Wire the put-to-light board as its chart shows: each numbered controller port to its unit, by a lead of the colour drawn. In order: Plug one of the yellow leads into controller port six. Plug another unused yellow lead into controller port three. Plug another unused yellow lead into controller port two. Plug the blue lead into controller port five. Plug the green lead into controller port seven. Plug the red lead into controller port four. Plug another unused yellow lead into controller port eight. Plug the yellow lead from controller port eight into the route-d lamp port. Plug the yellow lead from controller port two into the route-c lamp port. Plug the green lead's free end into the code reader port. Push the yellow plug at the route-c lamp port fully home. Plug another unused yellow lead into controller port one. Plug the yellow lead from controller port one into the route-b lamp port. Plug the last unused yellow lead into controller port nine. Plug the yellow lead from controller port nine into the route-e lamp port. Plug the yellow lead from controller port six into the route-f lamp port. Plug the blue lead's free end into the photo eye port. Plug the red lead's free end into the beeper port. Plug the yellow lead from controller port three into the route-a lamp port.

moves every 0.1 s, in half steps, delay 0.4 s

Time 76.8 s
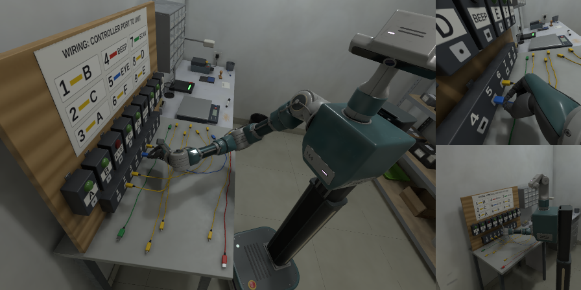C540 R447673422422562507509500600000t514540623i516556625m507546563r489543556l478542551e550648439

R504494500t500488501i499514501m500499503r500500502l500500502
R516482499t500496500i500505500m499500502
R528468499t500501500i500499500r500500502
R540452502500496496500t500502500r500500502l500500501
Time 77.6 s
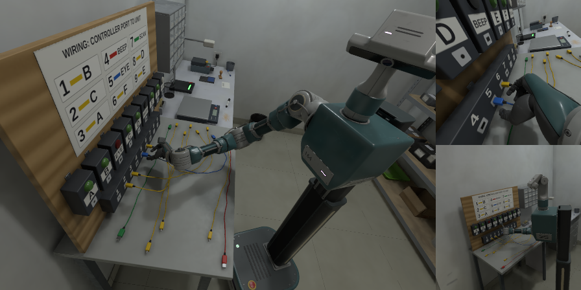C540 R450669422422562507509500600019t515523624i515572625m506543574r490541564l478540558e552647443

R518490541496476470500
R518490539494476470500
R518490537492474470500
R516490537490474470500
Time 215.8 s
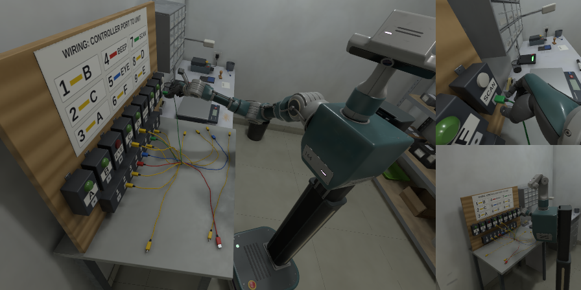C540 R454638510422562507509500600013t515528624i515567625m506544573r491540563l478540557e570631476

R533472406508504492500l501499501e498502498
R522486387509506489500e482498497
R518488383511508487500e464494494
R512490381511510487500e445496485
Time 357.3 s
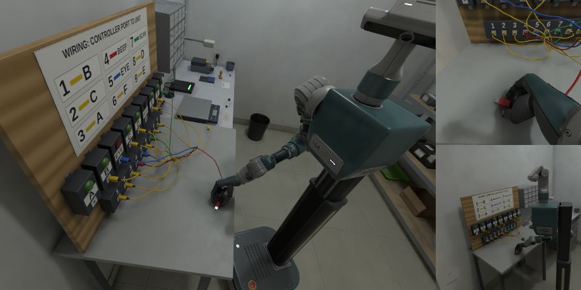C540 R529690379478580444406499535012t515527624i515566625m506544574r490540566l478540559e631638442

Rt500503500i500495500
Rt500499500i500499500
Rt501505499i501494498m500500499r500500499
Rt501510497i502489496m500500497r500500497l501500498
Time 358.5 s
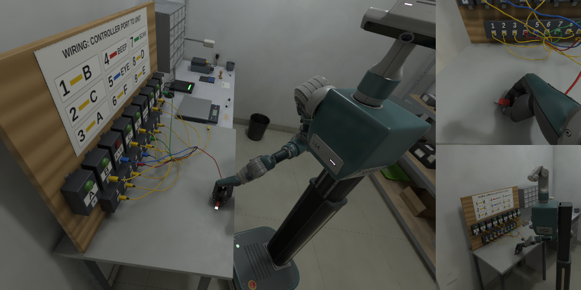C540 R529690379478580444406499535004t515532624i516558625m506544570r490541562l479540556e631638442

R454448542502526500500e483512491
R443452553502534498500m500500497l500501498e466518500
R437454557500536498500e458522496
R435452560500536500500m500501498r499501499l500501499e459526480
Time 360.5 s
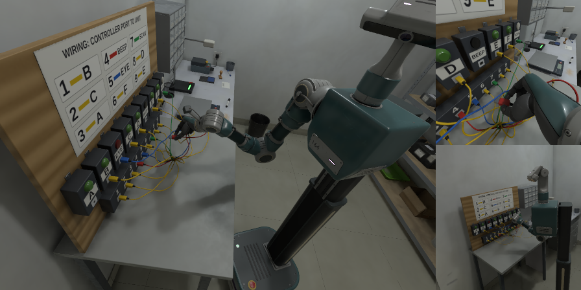C540 R472642431443582491486501599005t515531624i516558625m507545563r490543556l478542551e572649425

R443496529502516500500
R455506514
R468508506
R482504501500500502500
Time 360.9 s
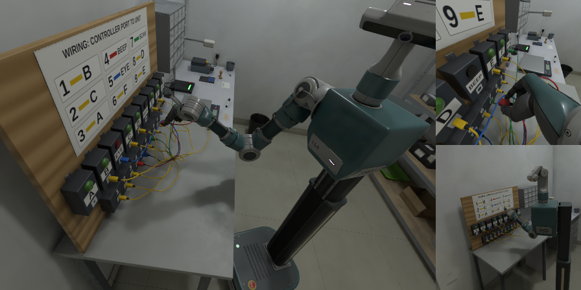C540 R459636442444582504508500600005t514531624i516558625m507545563r490543556l478542551e554643421

R490502501
R496502500
R498500500
R500500500
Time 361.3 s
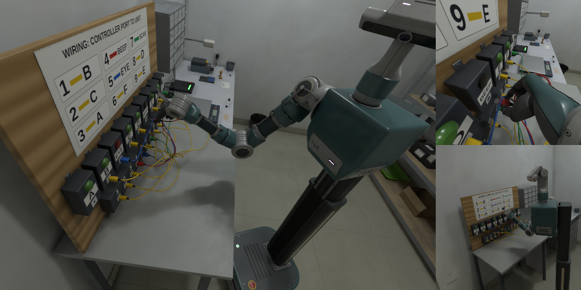C540 R451637444444583506510500599005t514531624i516557625m507545563r490543556l478542551e549640421

hold
hold
hold
R498498500502508502500
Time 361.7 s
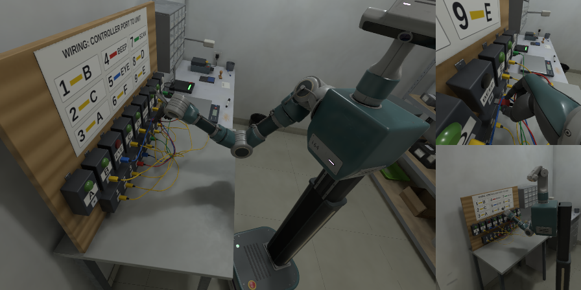C540 R450638445444582506510500599005t514531624i516557625m507545563r490543556l478542551e548640420

R492496502502512504500
R488496501502512502500
R488498503
R490498501
R492498500500502502500
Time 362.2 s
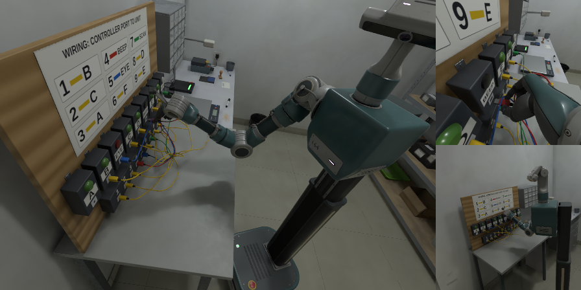C540 R449638445443582509514499599005t514531624i516557625m507545563r490543556l478542551e547639419

hold
R494502500
hold
hold
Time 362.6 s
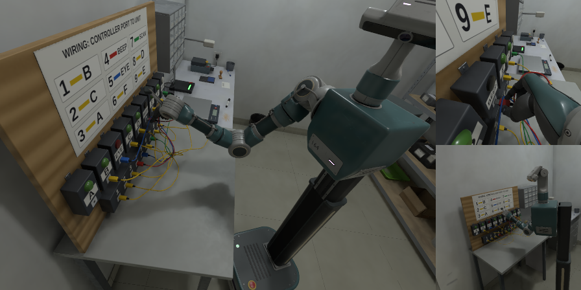C540 R447637445443582511517499598005t513531624i516557625m507545563r490543556l478542551e544637418

R496502498
Re496498508
hold
hold
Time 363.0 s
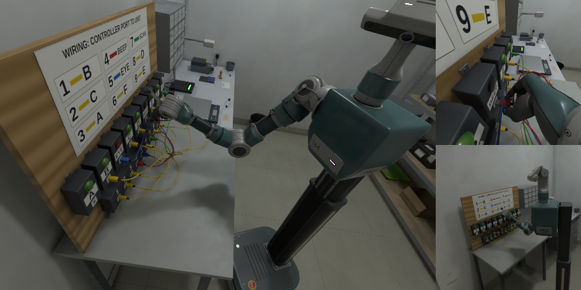C540 R447637445443581512518499598005t512531624i516557625m507545563r490543556l478542551e544637418

hold
hold
hold
R494502498
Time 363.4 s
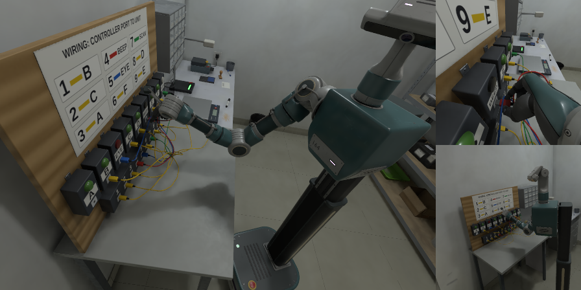C540 R447637445443581512518499598005t512531624i516557625m507545563r490543556l478542551e544637419

R492502496t505523492i504479491m500500501r500500501l501499500
R490502497t507531487i506471485
R490504495t507532487i506470485
R488504495500498500500m500500499r500501499
R488504495t508531487
R488502495i506469484
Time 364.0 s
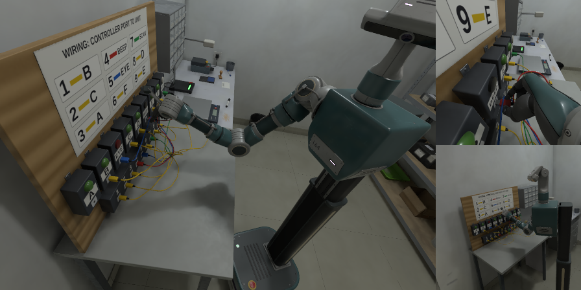C540 R446637445443581512519499598004t511532624i516557625m507545563r490543556l478542551e544637419

hold
R488504495
hold
hold
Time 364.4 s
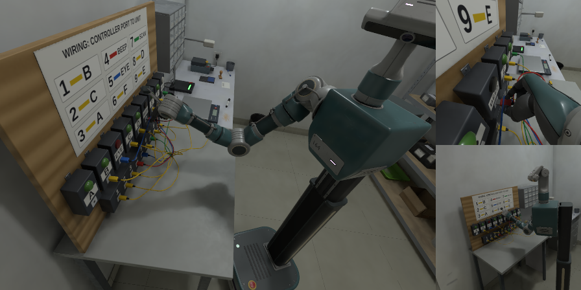C540 R446637445443581512519499598003t510533623i516558625m507545563r490543556l479541551e543637419

hold
R486504495
R486506493
R484506493
R482506493
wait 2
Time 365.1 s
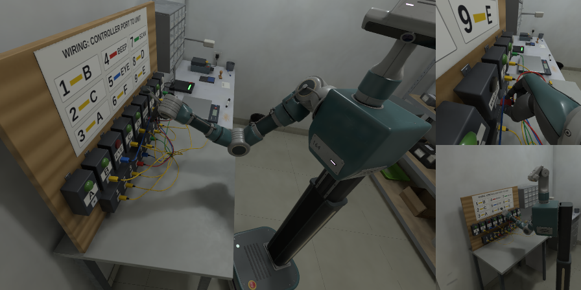C540 R446637445443581512519499598003t510534623i516558625m507545563r490543556l479541551e543636419

R484506493
hold
hold
R483508491
R481508491
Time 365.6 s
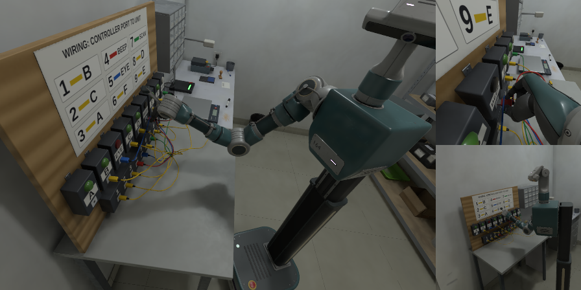C540 R445637445443582512519499598002t508534623i516558625m507545563r490543556l479541551e542636419

hold
R481508491
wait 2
R481508489
hold
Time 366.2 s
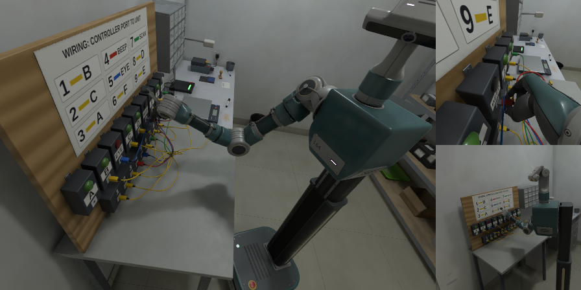C540 R445637445443582512519498598002t508535623i516559626m507545563r490543556l479541551e542636418

R481510489
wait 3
R487508491
R494506492
R498504494500498500500
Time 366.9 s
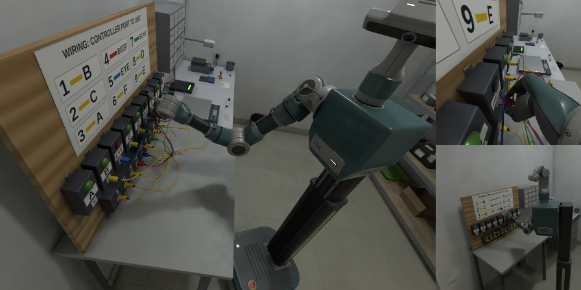C540 R445637445443581512519498598002t507536622i516559626m507545563r490543556l479541551e542636418

R502502494
R506502494
R510500495
R512498495500500500500t509530487i506467483
R510498497
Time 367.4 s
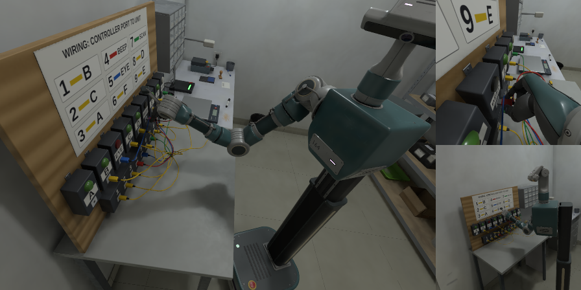C540 R445637445443581512519498598002t509535623i516559626m507545562r490543556l479541551e543637418

R508496500
R508496502
hold
hold
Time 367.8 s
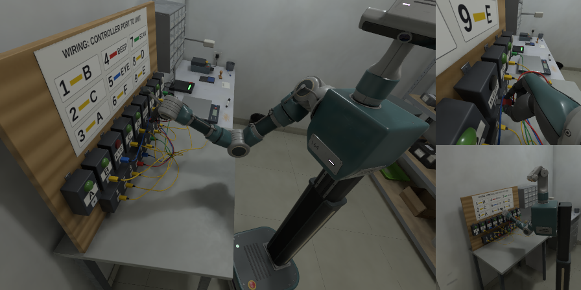C540 R447637444443582512519498598002t509534623i516558626m507545562r490543556l479541551e544637418

hold
hold
hold
R504498500
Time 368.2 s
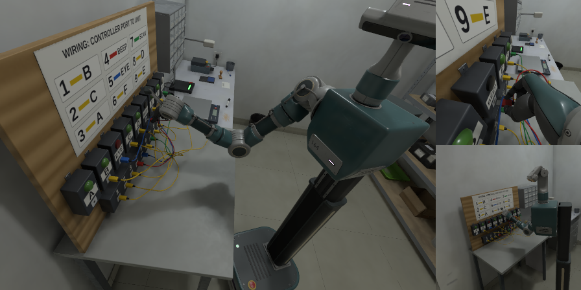C540 R448637445443582512519498598002t508534623i516558625m507545562r490543556l479541551e545638419

R506496502
hold
hold
hold
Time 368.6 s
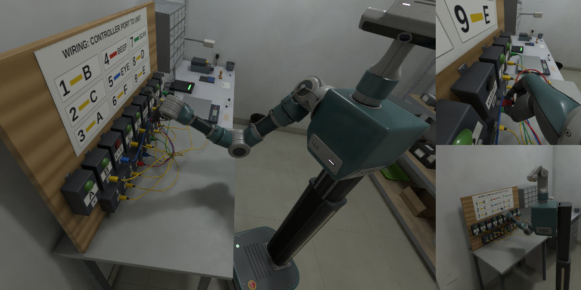C540 R448637445443582512519498598002t508534623i516557625m507545562r490543556l479541551e545638419

hold
R504500500500506508500
R504500498501510514500
R506500498501512516500
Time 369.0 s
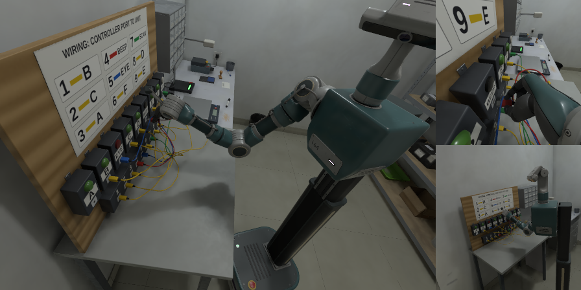C540 R448637445443582512519498598002t507534623i516557625m507545562r490543556l479541551e545638419

R504498498501510514500
R504500500501508510500
R504500500500506506500
R504500500500504504500
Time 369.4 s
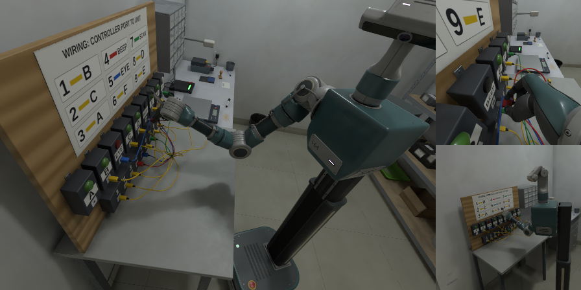C540 R448637445438577516524500597002t507534623i516557625m507545562r490543556l479541551e546639418

hold
R502498500
R502498500502500502500
hold
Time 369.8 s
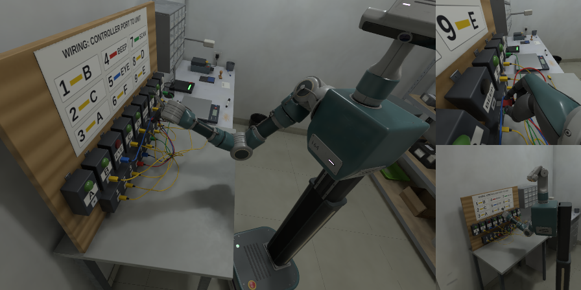C540 R448637445435574519529501596002t506534623i517556625m507545562r490543556l479541551e547640417

hold
hold
R520488499
R538478496
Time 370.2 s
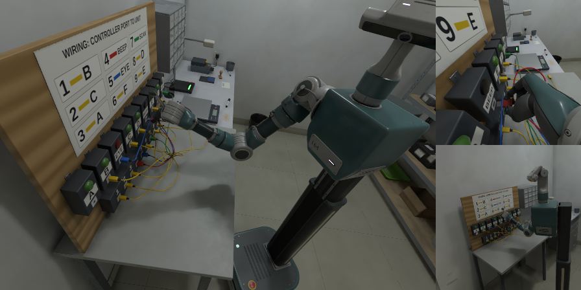C540 R448637445435573519529500596002t506534623i517556625m507545562r490543556l479541551e548640417

R557474487500494500500e533518510
R569482478502488500500e551526513
R576504462504478500500e575534520
R577528444506468502500e596536535
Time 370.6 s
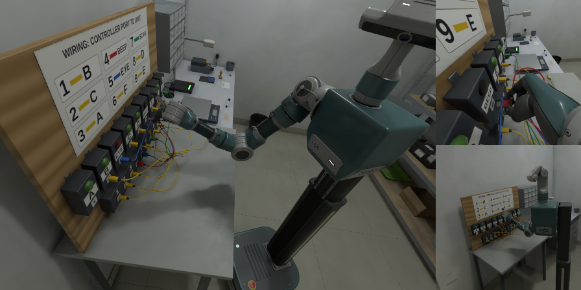C540 R450636445435573519529500596002t506534623i517556625m507545562r490543556l479541551e548640417

R575542434506462502500e605530551
R573546434508462502500e607522546
R571548434508462502500e606516538
R571548434510462501500e606508534
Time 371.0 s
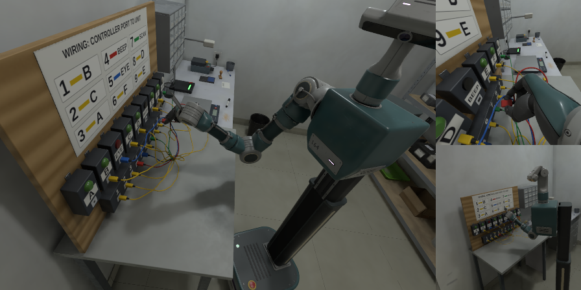C540 R465636438432572512515498599002t506534623i517556625m507545562r490543556l479541551e564647421

R571546434510462499500e604500533
R569546436508462500500e601494525
R567544438506462498500
R565544440504462496500
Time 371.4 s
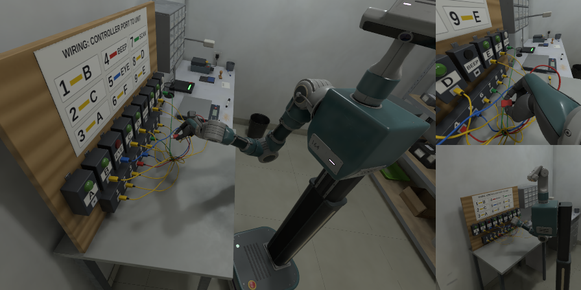C540 R480645424430571498489492599002t506534623i517556625m507545562r490543556l479541551e586651430

R561542443502462496500
R559540445502462494500e557472553
R557538445500462494500e543470556
R555538447498462492500
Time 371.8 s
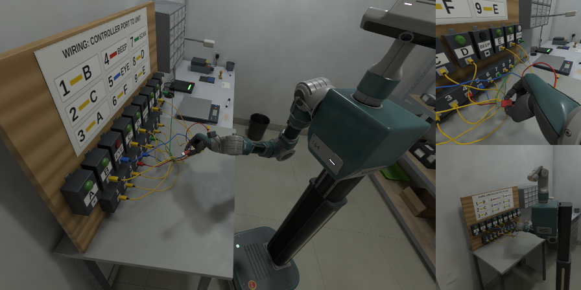C540 R493655411434573483463487592002t506534623i517556625m507545562r490543556l479541551e604649436

R553538449496462492500
R551536451496462492500
R549536449496460494500
R549538449496460494500e501468554
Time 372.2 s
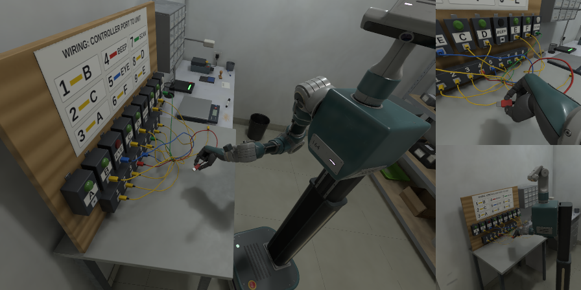C540 R505663400443575467439489579002t506534623i517556625m507545562r490543556l479541551e614643445

R551538449496462494500e495470550
R551538449496462494500
R547540451498464494500
R542542456498468496500
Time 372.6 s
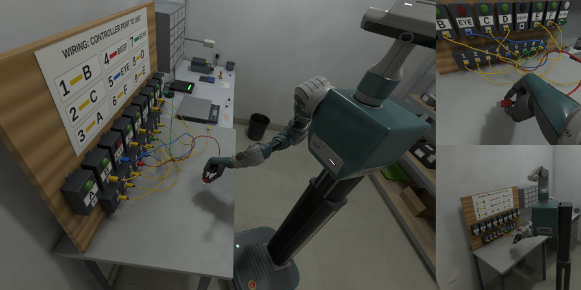C540 R516671389458577451420494559002t506534623i517556625m507545562r490543556l479541551e618637455

R528548468498480498500
R515550483498490500500
R506542494500496500500e500504494
R502530498
